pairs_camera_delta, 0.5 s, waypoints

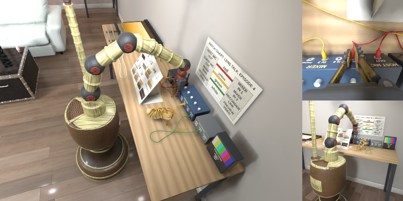R 196 -53 1322, -9 66 75, -32 -73 60, 13. Base. Camera 1854, 8 -65 -75

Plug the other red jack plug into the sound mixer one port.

position x=-2 y=-1 z=+0 rotation rx=-0.3 ry=+0.4 rz=+0.6 grip=+21 | base forward=+0 left=+0 turn_left=+0.0
